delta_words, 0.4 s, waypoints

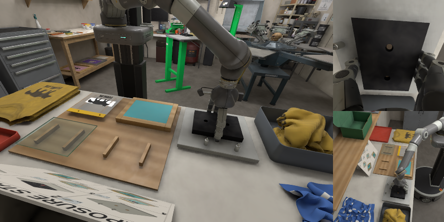R 234 393 504, 1 100 0, 21 0 98, 142, tips 0 -85 177, 30 81 178, 0 81 178, -30 81 179. Base. Camera 435, 2 56 83, 100 -4 0

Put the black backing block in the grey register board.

R down 1 tipaway 0 open 10t500493500i500509500m500509500r500508500 B500500500
